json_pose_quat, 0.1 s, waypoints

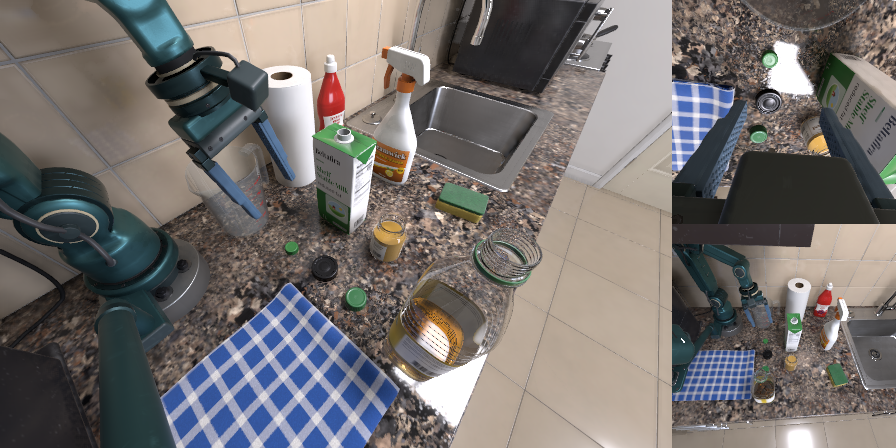R 192 -106 1071, 22 -16 -96, 97 11 21, 68. Camera 58 -350 1311, 48 42 -77, 66 -75 0
{"arm": {"position": [0.192, -0.106, 1.071], "rotation": [0.139, 0.668, 0.731, 0.016], "gripper": 0.068}}

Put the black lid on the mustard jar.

{"arm": {"position": [0.197, -0.146, 1.028], "rotation": [0.158, 0.655, 0.739, 0.003]}}
